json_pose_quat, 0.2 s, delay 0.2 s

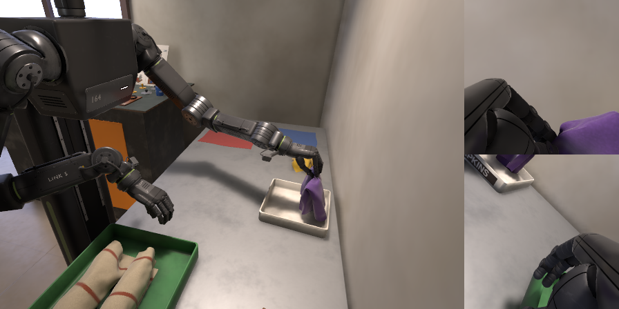R 308 -126 891, 14 0 -99, 99 0 14, 30, tips 12 18 104, 18 61 105, 4 61 105, -11 61 102, -23 63 91. L 715 113 958, 56 -6 -83, -82 9 -56, 0, tips 11 -27 105, 17 -39 105, 5 -40 106, -11 -39 103, -23 -40 92. Base. Camera 627 -608 1383, -21 85 -48, 97 26 3
{"right": {"position": [0.308, -0.126, 0.891], "rotation": [0.052, 0.705, 0.706, 0.051], "gripper": 0.030, "thumb": [0.012, 0.018, 0.104], "index": [0.018, 0.061, 0.105], "middle": [0.004, 0.061, 0.105], "ring": [-0.011, 0.061, 0.102], "little": [-0.023, 0.063, 0.091]}, "left": {"position": [0.715, 0.113, 0.958], "rotation": [0.197, -0.639, 0.711, -0.218], "gripper": 0.000, "thumb": [0.011, -0.027, 0.105], "index": [0.017, -0.039, 0.105], "middle": [0.005, -0.040, 0.106], "ring": [-0.011, -0.039, 0.103], "little": [-0.023, -0.040, 0.092]}, "base": [0.000, 0.000, 0.000]}

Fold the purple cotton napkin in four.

{"right": {"gripper": 0.031, "middle": [0.003, 0.062, 0.104]}, "left": {"position": [0.692, 0.116, 0.929], "rotation": [0.195, -0.641, 0.710, -0.215], "thumb": [0.016, -0.055, 0.093], "index": [0.016, -0.026, 0.099], "middle": [0.004, -0.032, 0.101], "ring": [-0.011, -0.038, 0.102], "little": [-0.023, -0.041, 0.092]}}
